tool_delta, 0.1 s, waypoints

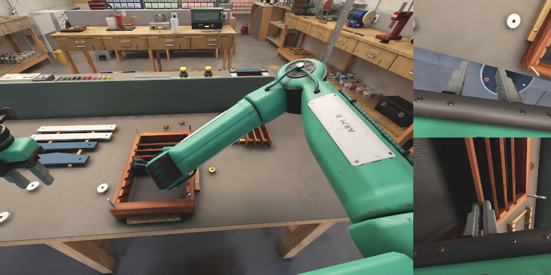R -108 481 398, -5 70 71, -5 -71 70, 5. L -421 364 240, 1 100 0, 98 -1 17, 45. Base. Head -10 42. Camera 543, 0 67 74, 100 0 0

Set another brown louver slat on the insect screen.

R500500510500500500495 L499501500501500500500 B500500500 E503500
